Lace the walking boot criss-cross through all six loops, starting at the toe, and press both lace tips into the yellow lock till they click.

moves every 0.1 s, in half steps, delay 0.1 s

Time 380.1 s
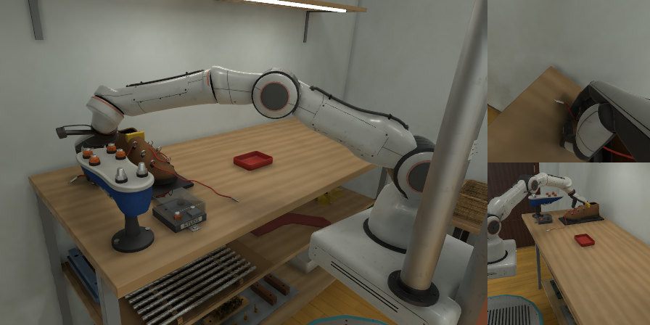C522 R394615476500600501433500574000t524552654i526582657m509562606r486557594l469555585e521533437

Ri500500501
hold
hold
hold
hold
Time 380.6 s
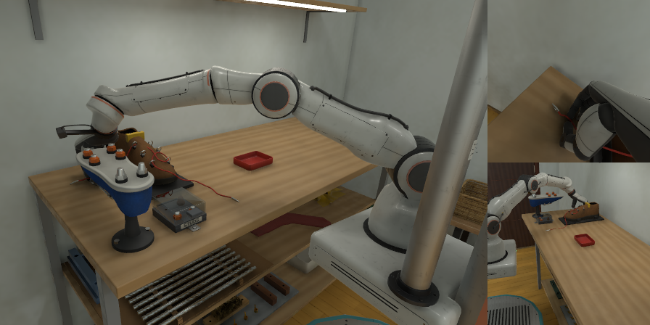C522 R394615476500600501433500574000t524552654i526582657m509562605r486557594l469555585e521533437

hold
hold
hold
hold
hold
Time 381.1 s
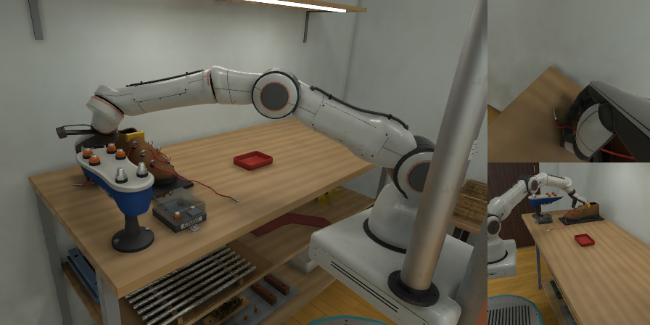C522 R394615476500600501433500574000t524552654i526582657m509562605r486557594l469555585e521533437

Ri499500500
hold
hold
hold
hold
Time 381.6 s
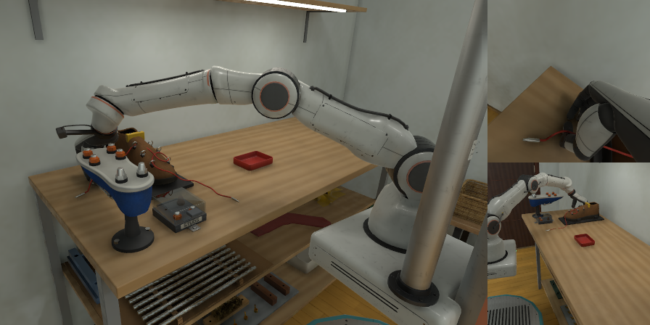C522 R394615476500600501433500574000t524552654i526582657m509562605r486557594l469555585e521534437

hold
hold
hold
hold
hold
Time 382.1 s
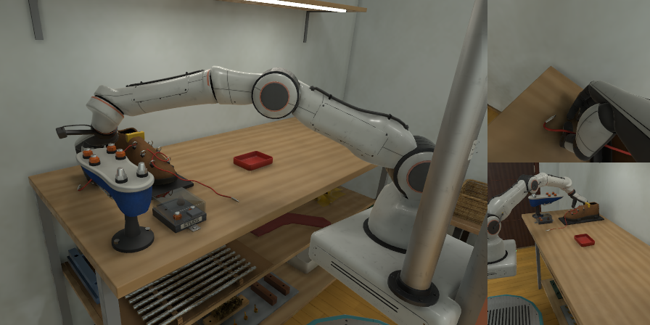C522 R394615476500600501433500574000t524552654i526582657m509562605r486557594l469555585e521534437

hold
hold
hold
hold
hold
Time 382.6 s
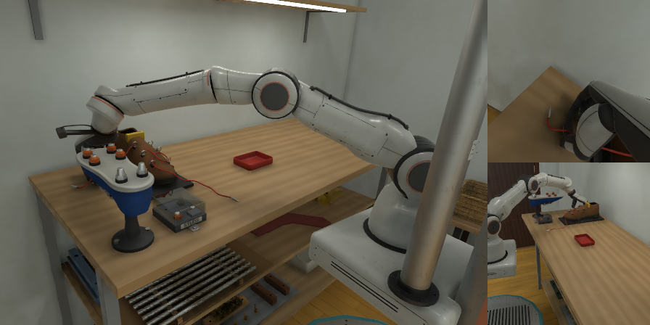C522 R394615476500600501433500574000t524552654i526582657m509562605r486557594l469555585e521534437

hold
hold
hold
hold
hold
